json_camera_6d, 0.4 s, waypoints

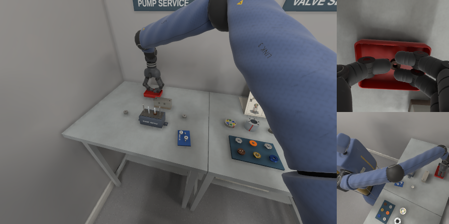R -105 -152 879, 0 76 65, 97 15 -17, 4, tips 0 -14 158, 15 12 159, -15 13 160. Base. Head 3 40. Camera 478, 0 -76 -65
{"arm": {"position": [-0.105, -0.152, 0.879], "rotation": [0.228, -0.633, 0.740, 0.974, 0.146, -0.175], "gripper": 0.004, "thumb": [0.000, -0.014, 0.158], "index": [0.015, 0.012, 0.159], "middle": [-0.015, 0.013, 0.160]}, "base": [0.000, 0.000, 0.000], "head": [0.053, 0.701]}

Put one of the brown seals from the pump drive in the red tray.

{"arm": {"position": [-0.105, -0.145, 0.884], "rotation": [0.228, -0.633, 0.740, 0.974, 0.147, -0.175], "gripper": 0.000, "thumb": [0.000, -0.012, 0.157], "index": [0.015, 0.010, 0.158], "middle": [-0.015, 0.010, 0.159]}, "base": [0.000, 0.000, 0.000], "head": [0.055, 0.701]}
